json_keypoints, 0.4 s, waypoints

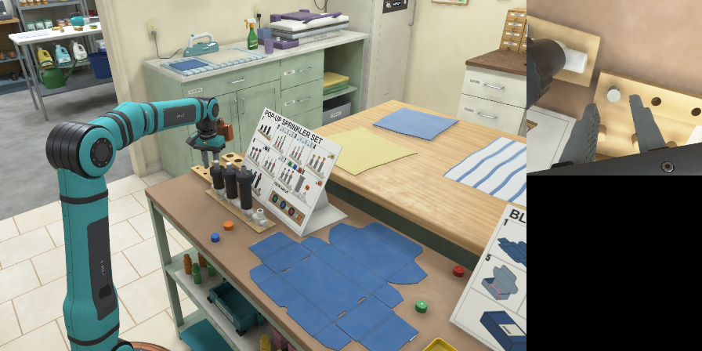R 734 85 78, 0 0 -100, -11 99 0, 33. Base. Camera -327 -784 793, 74 45 -49, 50 -87 -4
{"arm": {"points": [733.6, 85.1, 197.8, 736.9, 58.5, 77.9, 731.1, 110.9, 77.8]}, "base": [0.0, 0.0, 0.000]}

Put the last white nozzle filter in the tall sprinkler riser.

{"arm": {"points": [734.1, 84.4, 165.8, 737.4, 57.8, 45.9, 731.7, 110.3, 45.8]}}
